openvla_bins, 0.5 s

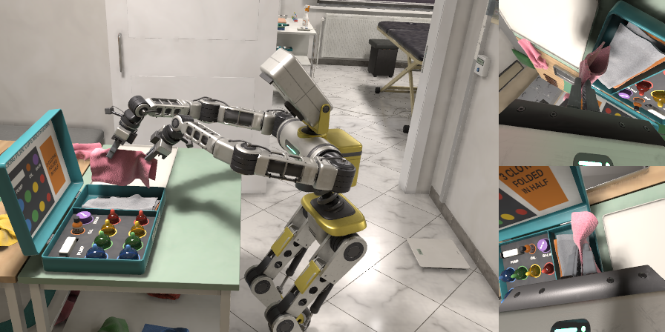R -498 -42 1792, -55 79 26, -2 -33 95, 6. L -361 -34 1793, -66 52 55, -1 72 -69, 5. Base. Camera 955, 5 -90 -43

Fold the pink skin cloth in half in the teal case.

127 115 160 129 129 127 11 128 115 159 138 128 130 10 128 128 128
